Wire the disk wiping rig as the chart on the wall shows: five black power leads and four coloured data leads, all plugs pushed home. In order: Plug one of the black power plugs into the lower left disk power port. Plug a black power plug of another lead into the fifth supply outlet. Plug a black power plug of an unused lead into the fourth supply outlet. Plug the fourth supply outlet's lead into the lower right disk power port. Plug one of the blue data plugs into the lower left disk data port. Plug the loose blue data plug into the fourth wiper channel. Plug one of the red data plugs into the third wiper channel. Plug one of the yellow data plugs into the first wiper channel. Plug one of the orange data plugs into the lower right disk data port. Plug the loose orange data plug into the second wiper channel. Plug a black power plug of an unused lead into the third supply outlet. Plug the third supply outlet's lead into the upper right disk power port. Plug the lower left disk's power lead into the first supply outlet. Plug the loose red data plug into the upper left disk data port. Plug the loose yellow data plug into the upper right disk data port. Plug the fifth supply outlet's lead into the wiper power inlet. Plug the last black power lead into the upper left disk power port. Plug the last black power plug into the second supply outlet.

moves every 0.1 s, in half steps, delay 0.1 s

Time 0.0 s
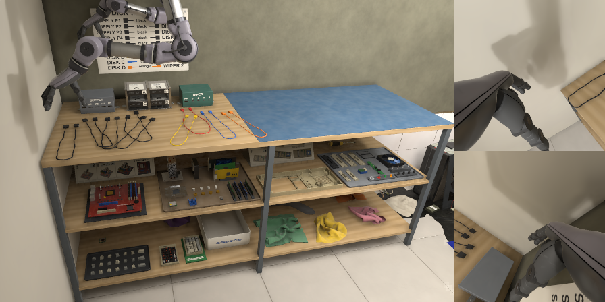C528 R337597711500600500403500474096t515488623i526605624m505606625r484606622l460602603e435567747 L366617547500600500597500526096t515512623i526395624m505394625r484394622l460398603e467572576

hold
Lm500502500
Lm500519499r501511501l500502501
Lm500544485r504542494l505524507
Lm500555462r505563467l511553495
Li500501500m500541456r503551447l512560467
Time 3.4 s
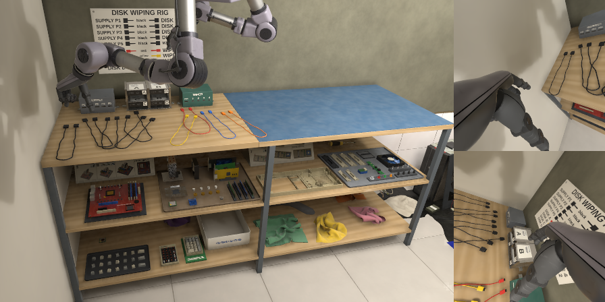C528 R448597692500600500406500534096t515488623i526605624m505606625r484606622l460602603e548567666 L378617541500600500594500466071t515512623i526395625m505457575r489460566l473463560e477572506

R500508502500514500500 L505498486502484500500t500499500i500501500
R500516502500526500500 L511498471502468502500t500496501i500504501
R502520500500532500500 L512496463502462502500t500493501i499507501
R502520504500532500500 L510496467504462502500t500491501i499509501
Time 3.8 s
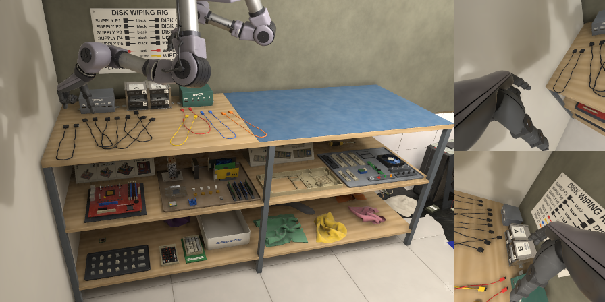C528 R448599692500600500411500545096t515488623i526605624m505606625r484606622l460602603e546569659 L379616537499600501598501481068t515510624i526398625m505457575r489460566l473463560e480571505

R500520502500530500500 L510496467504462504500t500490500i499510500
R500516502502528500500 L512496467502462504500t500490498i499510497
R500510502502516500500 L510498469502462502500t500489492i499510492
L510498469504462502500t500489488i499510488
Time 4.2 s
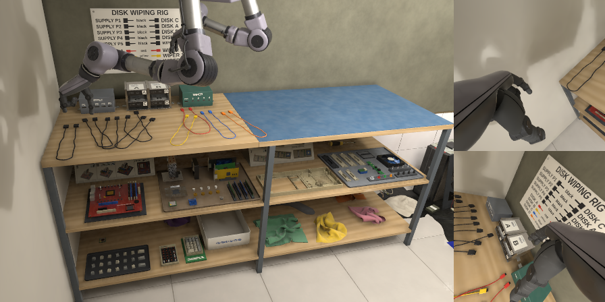C528 R449603692499600500423500564096t515488623i526605624m505606625r484606622l460602603e540573645 L382615530497600504599503510047t515497623i524412624m505457575r489460566l473463560e485570503

L512498467504462502500t500489486i499510487
L512496467502462502500t500490491i499509491
L510496467502462502500t500490496i499509496
L510498469502462502500t500490499i499510499
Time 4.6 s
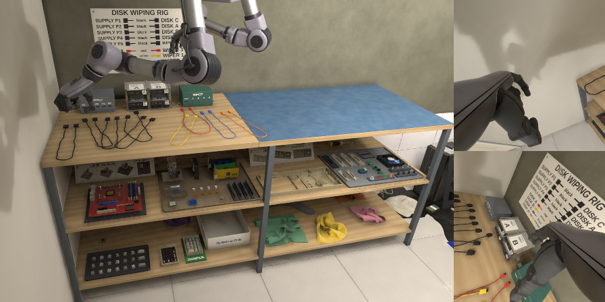C528 R449603693500600500423500564096t515488623i526605624m505606625r484606622l460602603e539574643 L384615523494600505592504538027t515483609i523425610m505457575r489460566l473463560e487568502

L512498467502462502500t500489500i499511500
L512498467504462502500t500491500i499510500
L510496467504462502500i499505500
L510496467502462502500t500496500i500503500
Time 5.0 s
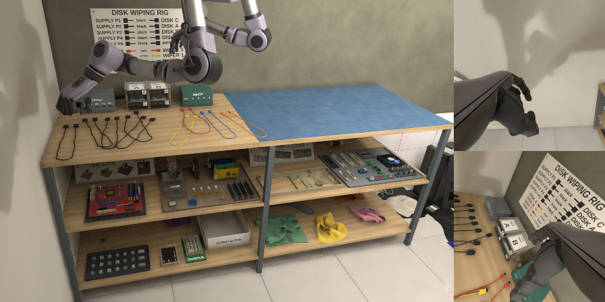C528 R449603693500600500423500564096t515488623i526605624m505606625r484606622l460602603e539574643 L386614515490599506577503564008t515471609i522438610m505457575r489460566l473463560e488567501

L512496469502464502500t501501498i500507497m500500498r500500499l500500499
L512496467504462500500t500505500i500501500m500500499r500501500l500499500
L510496467504462500500t500502500r500500501l500499500
L510498469502462502500t499499500i500498501m500500501r500500501l500500501
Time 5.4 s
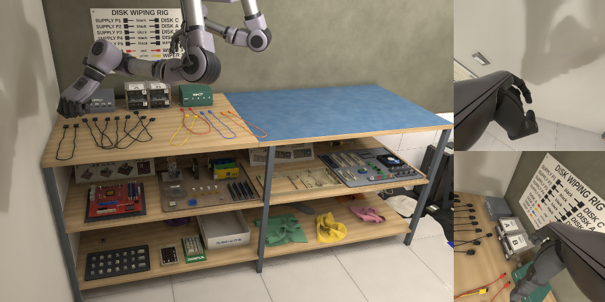C528 R449603693500600500423500564096t515488623i526605624m505606625r484606622l460602603e539574643 L389613508488599506555502583007t516471608i522442609m505457573r489460566l473462559e487566498

L512498469502462502500t501488495i499509495m500500499r500499498l500500499
L510496467502462502500t500498500i500499500m500500501r500500499l500501500
L510496465502462502500t500500501
L512498467504462500500m500500501r500500501
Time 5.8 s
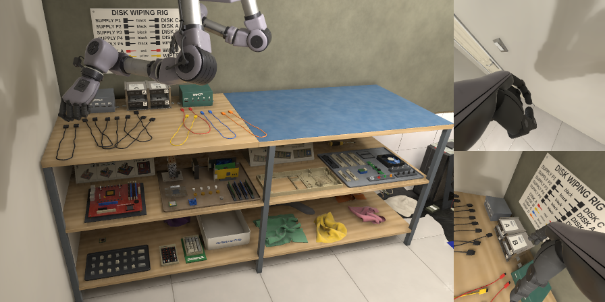C528 R449603693500600500423500564096t515488623i526605624m505606625r484606622l460602603e539574643 L391612501484599504529501596001t516466607i522443608m505457574r489460565l473462559e484565495

L512496469504464500500i500498501r500500501
L509496472502466500500
L505498484500480500500
L502500494500494500500
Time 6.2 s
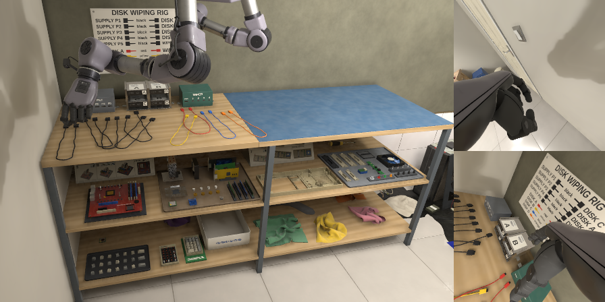C528 R449603693500600500423500564096t515488623i526605624m505606625r484606622l460602603e539574643 L393612495483598502504498600005t515468608i522439609m505457574r489460566l473463560e480563490

hold
hold
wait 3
R500500502
hold
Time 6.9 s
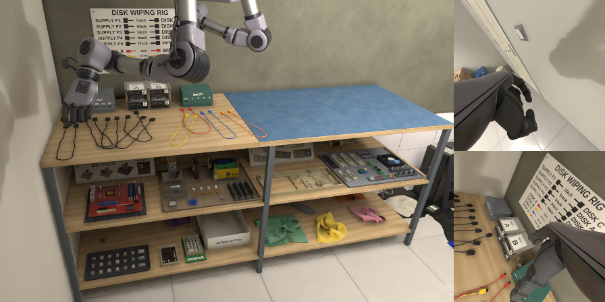C528 R449603693500600500423500564096t515488623i526605624m505606625r484606622l460602603e539574643 L394612495483598502503498600005t515468608i522439609m505457574r489460566l473463560e480562490

hold
hold
B501499498
B501495491
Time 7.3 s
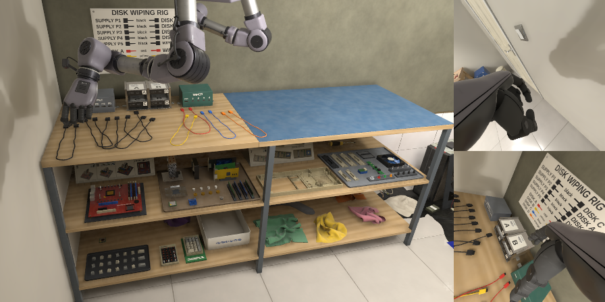C528 R449603693500600500423500564096t515488623i526605624m505606625r484606622l460602603e539574644 L393612495483598502503499600005t515468608i522439609m505457574r489460566l473463560e480562490

B502491481
B502486470
B503482461
L500500502 B503478452
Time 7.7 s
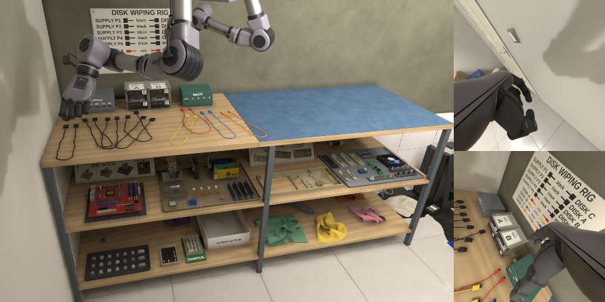C528 R456603700499600500428500569096t515488623i526605624m505606625r484606622l460602603e543574645 L388612506483598503510499599005t515468608i522439609m505457574r489460566l473463560e475562494

B504475444
B504472437
B504469430
B504467427
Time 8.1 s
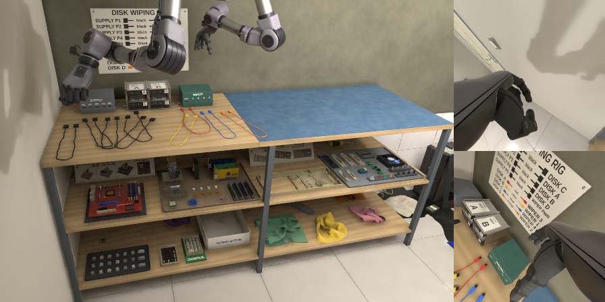C528 R479603717499600500441500581096t515488623i526605624m505606625r484606622l460602603e554573647 L377612539484598506528499596005t515468608i522439609m505457574r489460566l473463560e461562510

B504465425
B504464421
B504464419
B504465421
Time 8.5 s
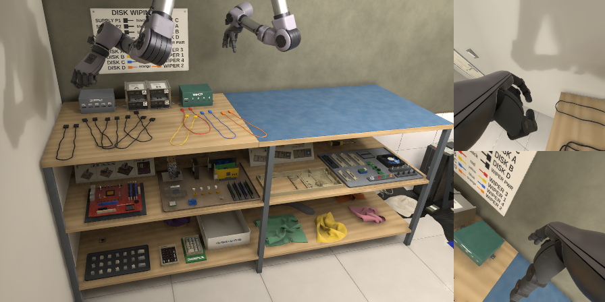C528 R509603731499600500459500591096t515488623i526605624m505606625r484606622l460602603e570573648 L373612577485598509547499588005t515468608i522439609m505457574r489460566l473463560e448563535

B505465423
B505466426
B504469432
B503472437
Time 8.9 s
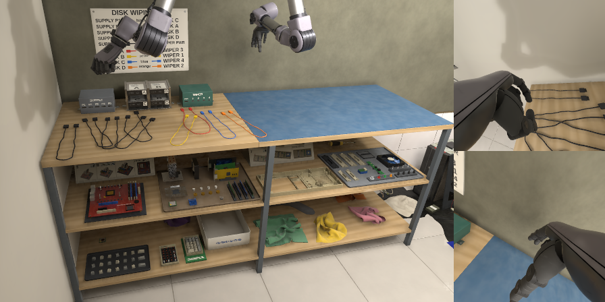C528 R550603740499600500484500599096t515488623i526605624m505606625r484606622l460602603e585573644 L378612626488598513568499573005t515468608i522439609m505457574r489460566l473463560e441563563

B503475444
B503478452
B503482461
B502487471
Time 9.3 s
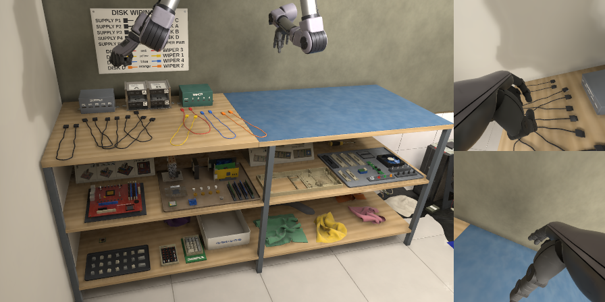C528 R576603739499600500500500600096t515488623i526605624m505606625r484606622l460602603e596573639 L388612655490599514579499561005t515468608i522439609m505457574r489460566l473463560e440563584

B502492481
B501496490
hold
hold
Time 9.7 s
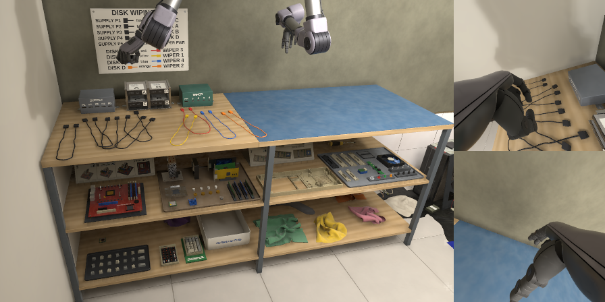C528 R584603738500600500505500600096t515488623i526605624m505606625r484606622l460602603e599573636 L392612664491598515582499557005t515468608i522439609m505457574r489460566l473463560e440562592

hold
hold
hold
R500502500 L500502500
R500510500e500510500 L500510500e500510500
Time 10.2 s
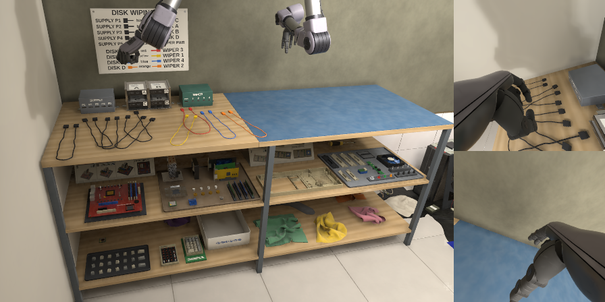C528 R584603738500600500505500600096t515488623i526605624m505606625r484606622l460602603e599574636 L392612664491598515582498557005t515468608i522439609m505457574r489460566l473463560e440562592

R500522500e500524500 L500522500e500522500
R500534500e500536500 L500534500e500536500
R500546500e501540498 L500546500e504544501
R500552500e499542497 L500554500e508548503
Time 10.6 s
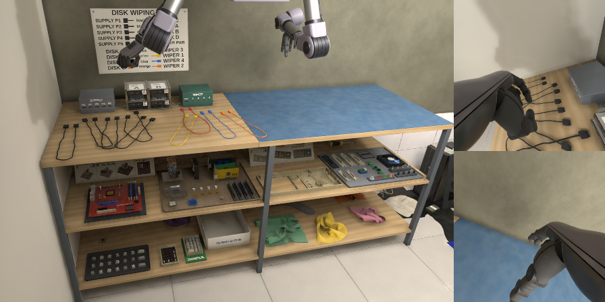C528 R584609738500600500505500600096t515488623i526605624m505606625r484606622l460602603e599578636 L392618664491598515582499557005t515468608i522439609m505457574r489460566l473463560e440567592

R500548500e499542497 L500548500e504544501
R500542500e500540500 L500540500e500540500
R500540500e500540500 L500538500e500540500
R500540500e500540500 L500540500e500540500
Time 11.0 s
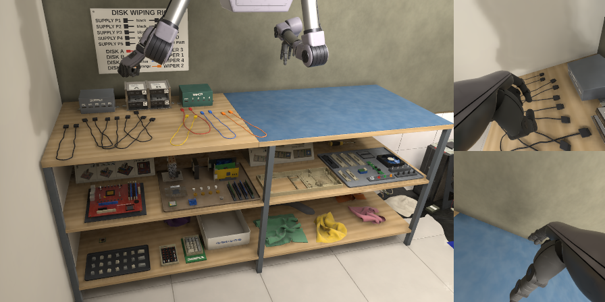C528 R584619738500600500505500600096t515488623i526605624m505606625r484606622l460602603e599587636 L392628664491598515582499557005t515468608i522439609m505457574r489460566l473463560e441577592

R500540500e500540500 L500540500e500540500
R500540500e500540500 L500540500e500540500
R500540500e500540500 L500540500e500540500
R500538500e500540500 L500540500e500540500
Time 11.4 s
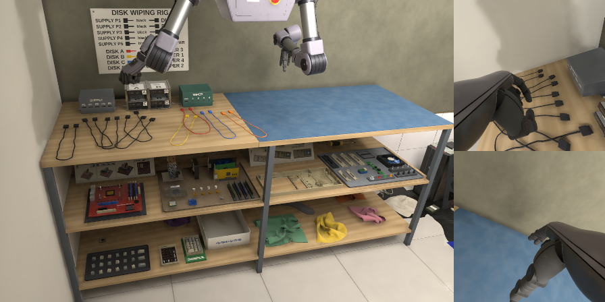C528 R584628738500600500505500600096t515488623i526605624m505606625r484606622l460602603e599596636 L392637664491598515582499557005t515468608i522439609m505457574r489460566l473463560e441585592

R500538500e500540500 L500538500e498540499
R500532500e502540501 L500532500e494536498
R500522500e502536504 L500522500e491530496
R500508500
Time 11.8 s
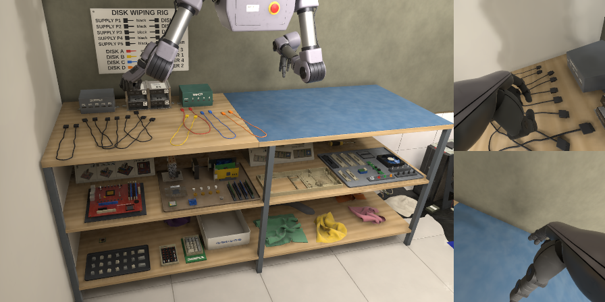C528 R584636738500600500505500600096t515488623i526605624m505606625r484606622l460602603e599604636 L392645664491598515582499557005t515468608i522439609m505457574r489460566l473463560e441594592

hold
hold
hold
hold
L501518510
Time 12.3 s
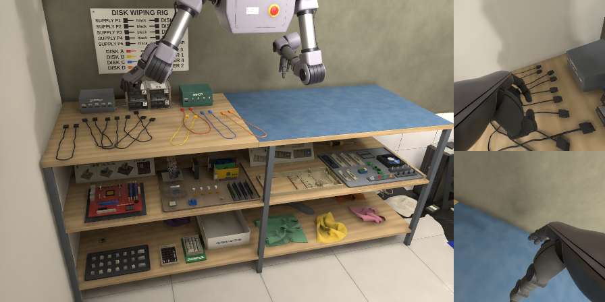C528 R584636738500600500505500600096t515488623i526605624m505606625r484606622l460602603e599607636 L392645664491598515582498557005t515468608i522439609m505457574r489460566l473463560e440595592

L502538518
L503554528500498500500
L502566533
L503576538
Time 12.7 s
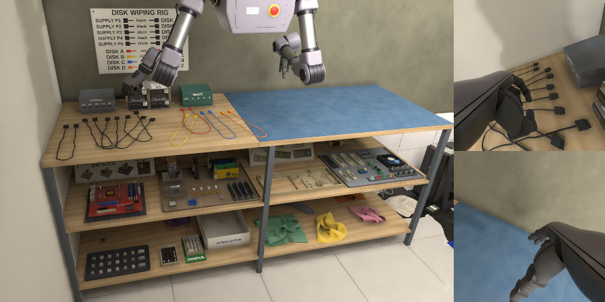C528 R584636738500600500505500600096t515488623i526605624m505606625r484606622l460602603e599607636 L392652667491599515582498558005t515468608i522439609m505457574r489460566l473463560e446601598

L505578539
L503572538502498501500
L503566536
L502550526
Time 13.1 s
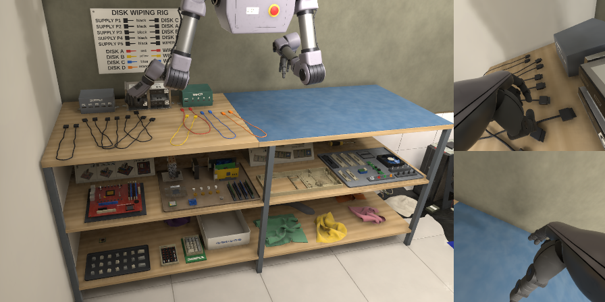C528 R584636738500600500505500600096t515488623i526605624m505606625r484606622l460602603e599607636 L393669676491599515581498558005t515468608i522439609m505457574r489460566l473463560e455609611

L501536517
L500518507
L501506503
hold
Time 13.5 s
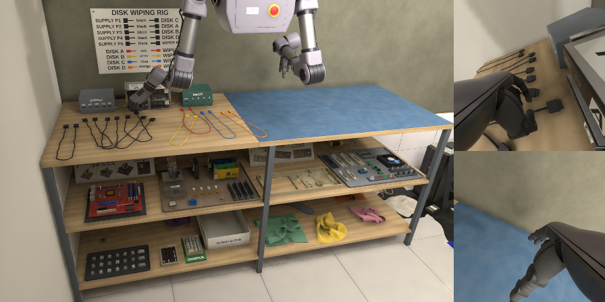C528 R584636738500600500505500600096t515488623i526605624m505606625r484606622l460602603e599607636 L393677680491598515581498559005t515468608i522439609m505457574r489460566l473463560e458611618

hold
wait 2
L498500499
hold
L498500499
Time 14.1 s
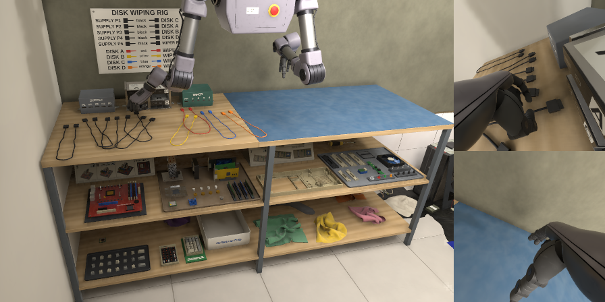C528 R584636738500600500505500600096t515488623i526605624m505606625r484606622l460602603e599607636 L393677680491598515581498559005t515468608i522439609m505457574r489460566l473463560e458611618

hold
hold
L494510513
L489522524
L489524527500498500500
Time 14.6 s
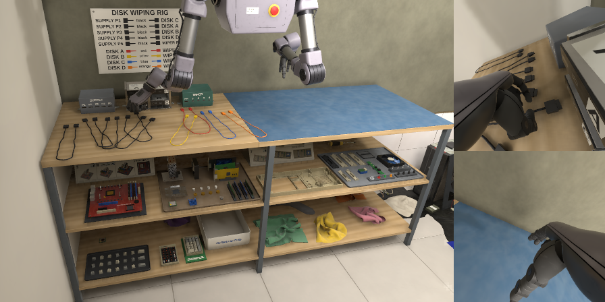C528 R584637738500600500505500600096t515488623i526605624m505606625r484606622l460602603e599607636 L392679681491598515581498559005t515468608i522439609m505457574r489460566l473463560e457611619

L492524519
L496524509
L499520502
L500512500
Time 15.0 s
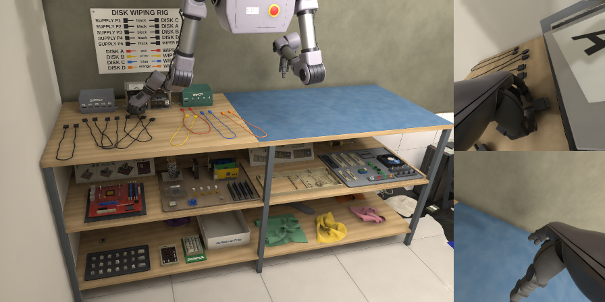C528 R584636738500600500505500600096t515488623i526605624m505606625r484606622l460602603e599607636 L391684685491598515580498559005t515468608i522439609m505457574r489460566l473463560e457611626

hold
L501504498t500500501
hold
Lt500498501i500501501
Lt500496501i499504501
hold
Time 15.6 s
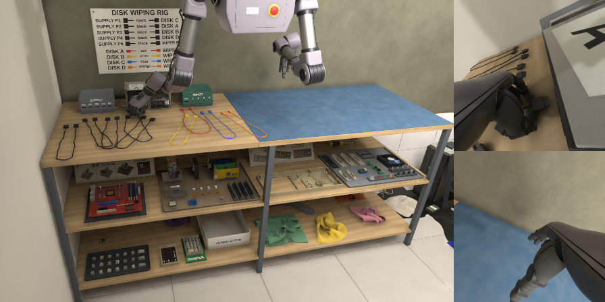C528 R584637738500600500505500600096t515488623i526605624m505606625r484606622l460602603e599607636 L391684685491598515580498559004t515467608i522440609m505457574r489460566l473463560e457611627

Lt500497500i499505500
Lt500497500i499505500
Li499505500
Lt500497501i500505500
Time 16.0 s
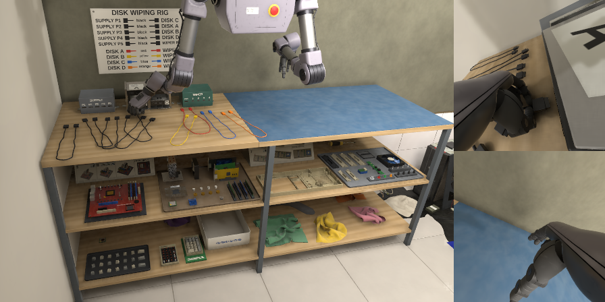C528 R584637738500600500505500600096t515488623i526605624m505606625r484606622l460602603e599607636 L390684685491598515580498559000t516463608i521446609m505457574r489460566l473463560e457611627

Lt500497501i500505500
Lt500496500
Lt500501500i500502499
Lt501497499i500504498m500500499r500500499
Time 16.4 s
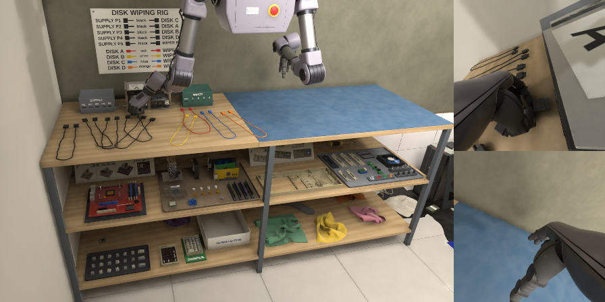C528 R584637738500600500505500600096t515488623i526605624m505606625r484606622l460602603e599607636 L390684685491598515580498559000t516463608i521449610m505457574r489460566l473463560e457611627

Lt501494497i500507496m500500497r500500497l500500498
Lt501491496i499509495
Lm500500497r500500497l500500497
Lm500500497r500500497
Lm500500497l500500498
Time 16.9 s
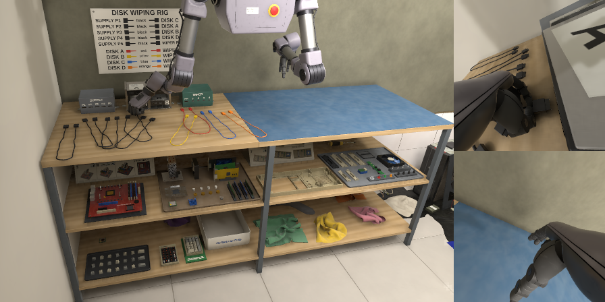C528 R584637738500600500505500600096t515488623i526605624m505606625r484606622l460602603e599607636 L390684685491598515580498559000t516462608i521450609m505457571r489460563l473463557e457611627

Lm500500497r500500497l500500498
L502502497m500500497r500500497l500500498
L502494489m500500497l500500498
L505482482m500500497r500499497l500499498
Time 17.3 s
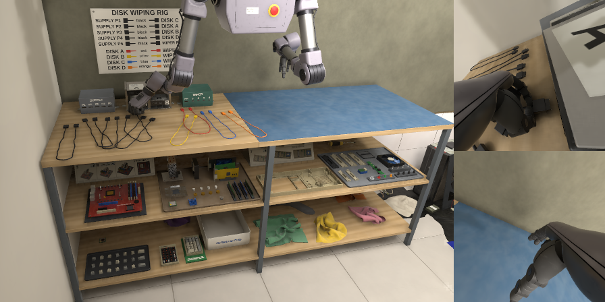C528 R584637738500600500505500600096t515488623i526605624m505606625r484606622l460602603e599607636 L391684685491598515580498559000t516462608i521450609m505456567r489460559l473463555e457611627

L504474476t501494498i500505497m500500497l500499498
L501474474t500496499i500503498m500499498r500499499
L494472462r500498500l500499499
L490470454i500504497m500499501r500499501
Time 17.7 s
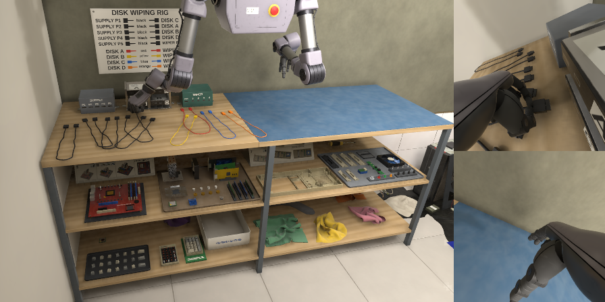C528 R584636738500600500505500600096t515488623i526605624m505606625r484606622l460602603e599607636 L391679679491598515580498559000t516462608i521450610m505456564r488459557l473462552e457611620

L489474459l500499500
L492478468500498500500m500500501
L495488482
hold
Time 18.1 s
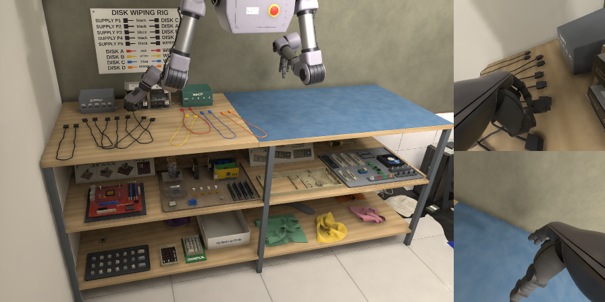C528 R584636738500600500505500600096t515488623i526605624m505606625r484606622l460602603e599607636 L389673671490598515580499560000t516462608i521450610m505455565r488458558l472461552e453608610

L500500500
hold
hold
hold
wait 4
